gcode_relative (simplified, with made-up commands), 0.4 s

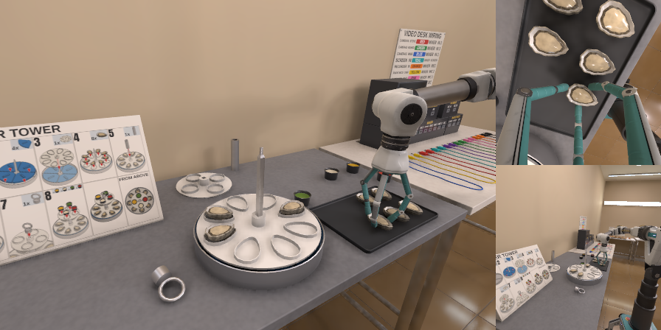R 374 -287 843, 0 0 -100, -93 38 0, 47, tips 0 -29 200, 26 15 199, -26 15 199. Base. Camera 185 405 1253, 65 -65 -38, -70 -71 1

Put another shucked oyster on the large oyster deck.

G91 G1 X0.0 Y-0.2 Z1.5 A0.0 B0.0 C0.0 S28.8
M100 (thumb) 0.0 5.2 -1.7
M100 (index) -6.7 -3.5 -1.6
M100 (middle) 6.6 -3.8 -1.6
